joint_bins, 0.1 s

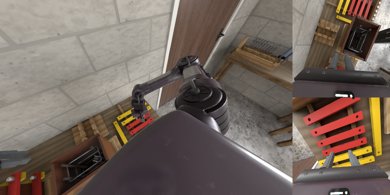R joints 56 65 -94 109 -59 -26 -24, 352 -285 110, 3 -1 -100, 49 87 0, 46. L joints 125 53 -120 111 -68 26 60, 460 191 408, 0 -26 -97, -100 -1 0, 21. Torso joints 841. Base. Camera 102 -57 812, 38 -46 -80, -77 -64 0

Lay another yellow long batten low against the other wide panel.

127 129 132 115 128 142 138 106 128 128 128 128 128 128 128 48 128 128 128 128
